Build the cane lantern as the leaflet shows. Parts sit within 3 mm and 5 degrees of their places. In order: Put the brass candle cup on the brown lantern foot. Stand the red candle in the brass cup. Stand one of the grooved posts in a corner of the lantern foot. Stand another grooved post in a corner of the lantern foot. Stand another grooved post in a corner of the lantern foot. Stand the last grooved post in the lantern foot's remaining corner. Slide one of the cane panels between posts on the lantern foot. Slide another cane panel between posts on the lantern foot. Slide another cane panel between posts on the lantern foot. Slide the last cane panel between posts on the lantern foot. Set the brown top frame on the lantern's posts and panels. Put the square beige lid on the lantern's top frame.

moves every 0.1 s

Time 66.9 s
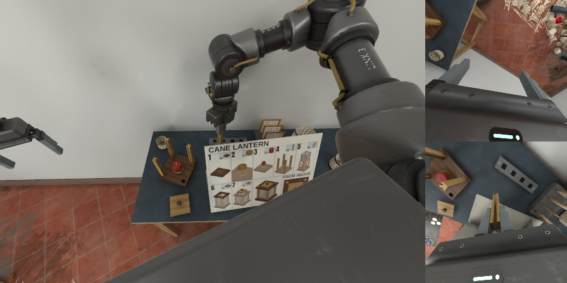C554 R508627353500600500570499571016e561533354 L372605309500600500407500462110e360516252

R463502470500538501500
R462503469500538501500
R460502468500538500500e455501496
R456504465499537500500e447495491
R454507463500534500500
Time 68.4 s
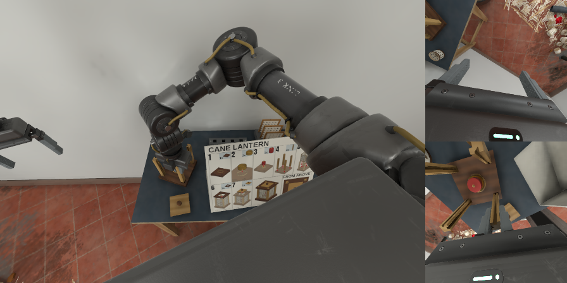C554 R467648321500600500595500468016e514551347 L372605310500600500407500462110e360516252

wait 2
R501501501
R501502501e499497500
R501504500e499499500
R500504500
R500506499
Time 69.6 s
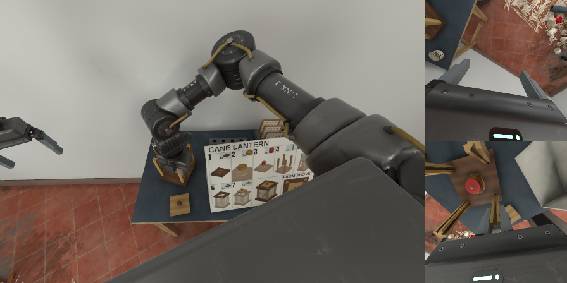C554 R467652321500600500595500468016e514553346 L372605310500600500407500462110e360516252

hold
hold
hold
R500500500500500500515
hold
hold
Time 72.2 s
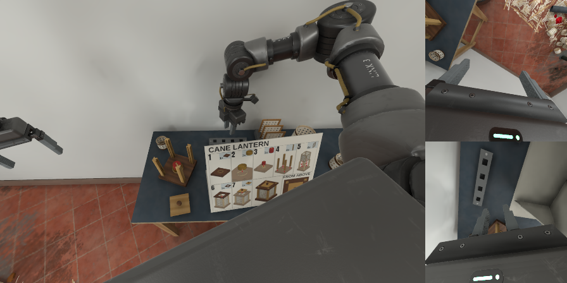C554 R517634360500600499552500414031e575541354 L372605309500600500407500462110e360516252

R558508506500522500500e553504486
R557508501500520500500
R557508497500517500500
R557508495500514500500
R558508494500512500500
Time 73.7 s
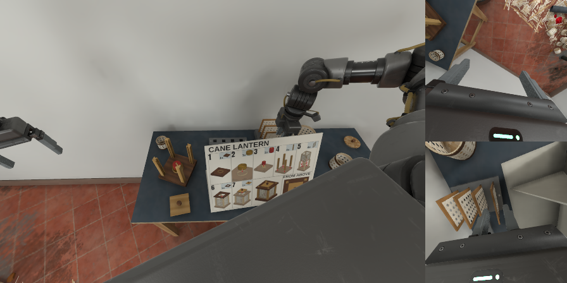C554 R573645359500600500504500400031e620549332 L372604310500600500407500462110e360516252

R499504500
R499509500
R499517500
R500522500500501500500
R500520500
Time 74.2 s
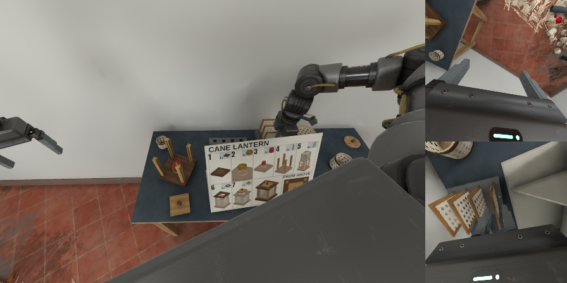C554 R573651359500600500502500400025e619551333 L372604310500600500407500462110e361516252

R500514501
hold
hold
R500500499
hold
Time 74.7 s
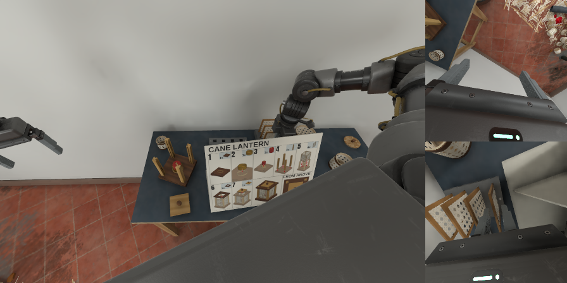C554 R573654359500600500502500400025e618553334 L372604310500600500407500462110e361516252

hold
R500500500500500500476
hold
hold
hold
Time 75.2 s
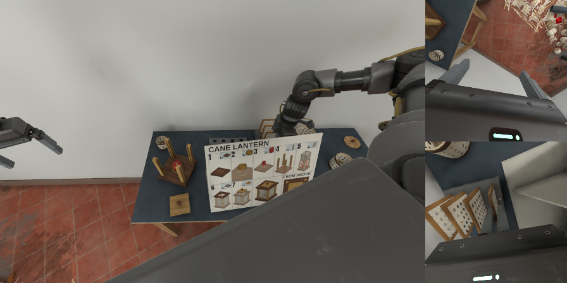C554 R573655359500600500502500400004e618553334 L372604310500600500407500462110e361516252

hold
hold
R500496500
R500489500
R499478500
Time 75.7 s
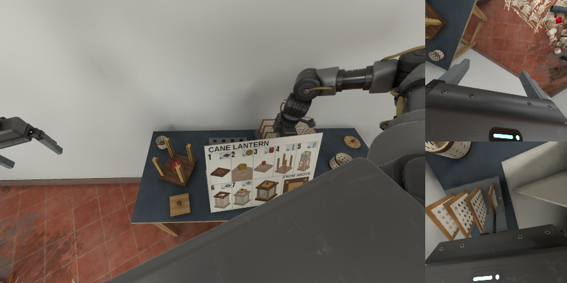C554 R573652359500600500502500400003e619552333 L372604309500600500407500462110e360516252

R498466500
R491461499500501500500
R478462497e490482507
R463469496500502499500e478481518
R452476496500503499500e467482525
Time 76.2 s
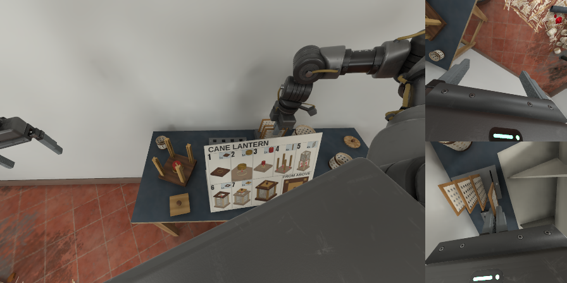C554 R565636358500600501500501400003e616545335 L372604310500600500407500462110e360516252

R446481496499503500500e460483527
R445484495499504500500e454478526
R445485495500505500500e450478524
R445485494500506500500e450482521
R445485494500506501500e451486517
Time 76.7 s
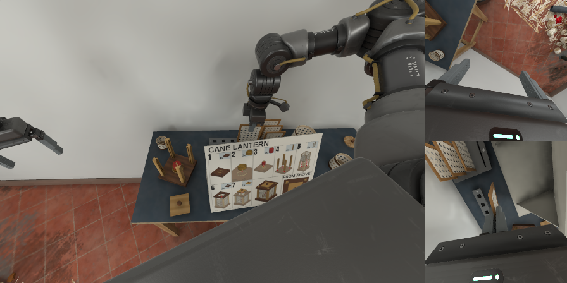C554 R538628356501600500492500400003e593535348 L372605310500600500407500462110e360516252

R445485495500507501500
R445485495500507501500
R445485495500507500500e445479507
R446485495500507500500e445477503
R445484495500507500500e446482500
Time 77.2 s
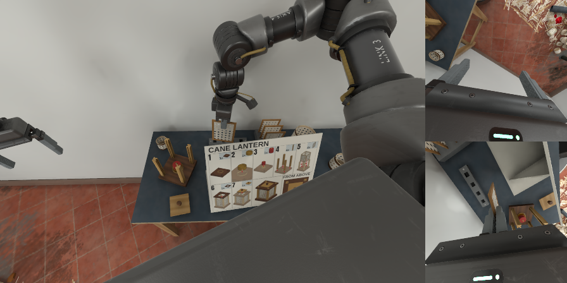C554 R508620353500600500479500402003e566527353 L372605310500600500407500462110e360516252

R445485494500506501500e450489498
R445485495500505501500
R446485495500505500500
R446485495500504500500
R445485494500503500500e450492487
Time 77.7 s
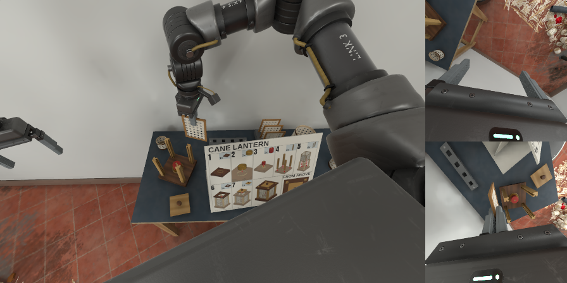C554 R480612351500600500471500404003e540522350 L372605310500600500407500462110e360516252

R448487494500503500500e451486482
R456493495e457489482
R468502497e469498488
R482511499500501501500
R493516501
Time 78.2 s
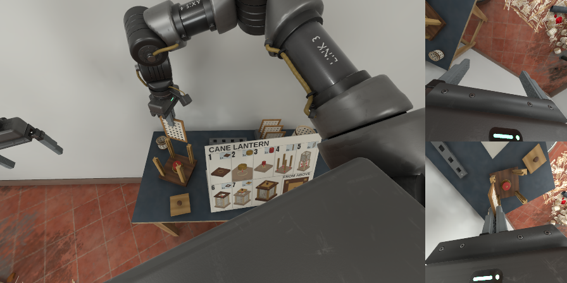C554 R464611349501600500468500405003e522520344 L372605310500600500407500462110e361516252

R499514501
R501507500
hold
hold
hold
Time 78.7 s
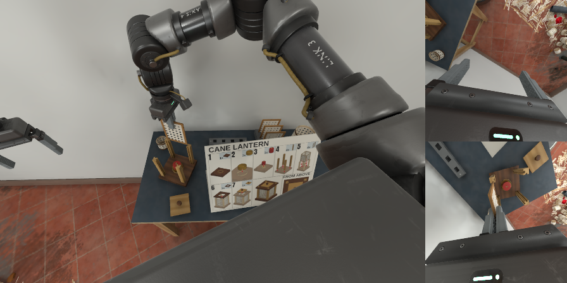C554 R463615349500600500468500405003e521523345 L372605310500600500407500462110e361516252

hold
R500501500
R500502499
R500503499
R500503499
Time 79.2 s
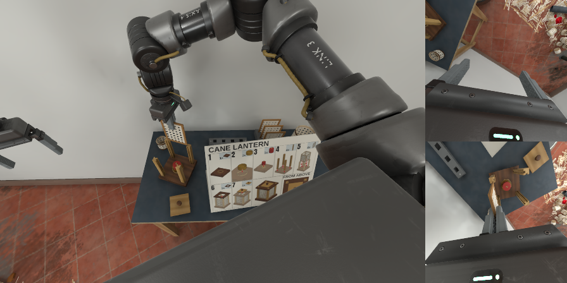C554 R463616349500600500468500405003e521524345 L372605310500600500407500462110e361516252

R501504500
R501505500
R501505500
R500504500
hold
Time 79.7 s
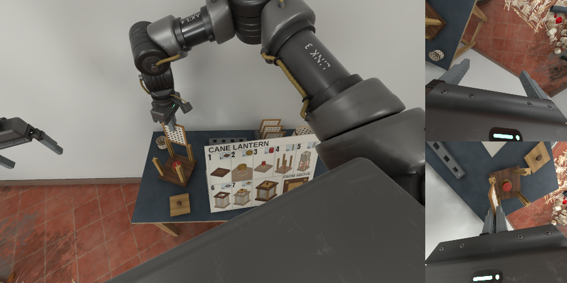C554 R463618349500600500468500405003e520525345 L372605310500600500407500462110e360516252

hold
hold
R500507500
R500517500
R500530500
R500539500
